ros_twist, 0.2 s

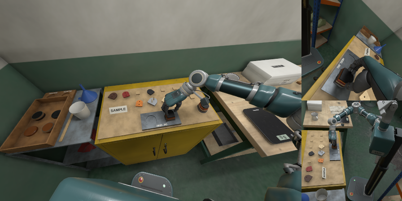R 451 -34 85, -1 -1 -100, -38 92 -1, 34, tips 13 20 127, 25 70 127, 6 67 127, -10 40 66, -22 39 59. Base. Head 12 51. Camera 128 12 559, 62 13 -78, 20 -98 0

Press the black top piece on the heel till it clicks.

twist: {linear: {x: 0.027, y: 0.039, z: 0.049}, angular: {x: 0.01, y: 0.01, z: -0.22}}
gripper: {position: 0.047}
thumb: {thumb_x: 0.007, thumb_y: 0.013, thumb_z: -0.008}
index: {index_x: -0.009, index_y: 0.046, index_z: -0.008}
middle: {middle_x: 0.000, middle_y: 0.051, middle_z: -0.005}
ring: {ring_x: 0.000, ring_y: 0.000, ring_z: 0.000}
little: {little_x: 0.000, little_y: 0.000, little_z: 0.000}
cmd_vel: {linear: {x: 0.000, y: 0.000}, angular: {z: 0.00}}
head: {pan: 0.00, tilt: 0.00}
